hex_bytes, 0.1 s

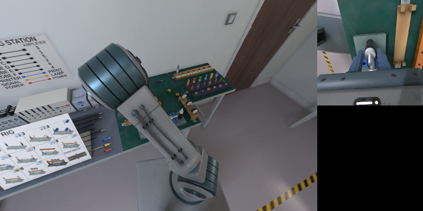R -109 670 382, 0 100 0, -37 0 93, 31. Base. Head -9 52. Camera 771, 0 78 62, 100 0 0

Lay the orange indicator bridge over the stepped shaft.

7FC7FE79A800800800A79800800800800800
